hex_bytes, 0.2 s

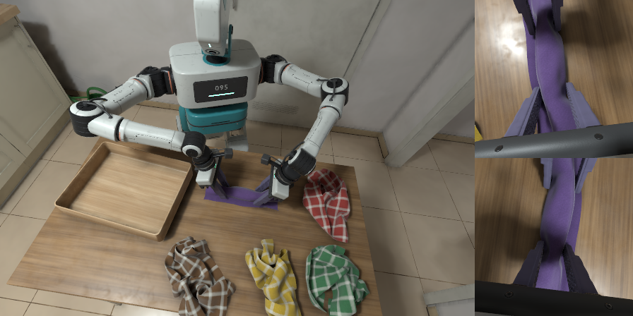R -2 783 429, 35 93 -6, -16 0 -99, 36. L 124 783 409, -35 93 6, 16 0 99, 45. Base. Camera 800, 5 80 59, 100 -6 0

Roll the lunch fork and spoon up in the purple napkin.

80781D803800800800AE48047E58028008008009BF800800800
